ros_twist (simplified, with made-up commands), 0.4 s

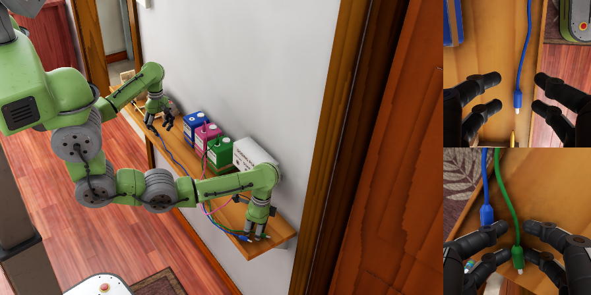R 502 -404 16, -3 5 -100, 89 46 0, 15, tips 18 -17 146, 18 14 145, -18 15 145, -18 -15 145. L 559 215 58, -1 -5 -100, -99 13 0, 36, tips 19 26 147, 18 -26 146, -18 -26 147, -18 26 147. Base. Camera -204 -1043 1140, 51 58 -63, 76 -65 1

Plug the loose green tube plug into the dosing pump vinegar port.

right_twist: {linear: {x: 0.000, y: 0.001, z: -0.008}, angular: {x: 0.00, y: 0.00, z: 0.00}}
right_gripper: {position: 0.017}
right_thumb: {thumb_x: 0.000, thumb_y: -0.004, thumb_z: 0.003}
right_index: {index_x: 0.000, index_y: 0.004, index_z: 0.005}
right_middle: {middle_x: 0.000, middle_y: 0.013, middle_z: 0.005}
right_ring: {ring_x: 0.000, ring_y: -0.011, ring_z: 0.006}
left_twist: {linear: {x: 0.000, y: 0.000, z: 0.000}, angular: {x: 0.00, y: 0.00, z: 0.00}}
left_gripper: {position: 0.036}
left_thumb: {thumb_x: 0.000, thumb_y: 0.000, thumb_z: 0.000}
left_index: {index_x: 0.000, index_y: 0.000, index_z: 0.000}
left_middle: {middle_x: 0.000, middle_y: 0.000, middle_z: 0.000}
left_ring: {ring_x: 0.000, ring_y: 0.000, ring_z: 0.000}
cmd_vel: {linear: {x: 0.000, y: 0.000}, angular: {z: 0.000}}
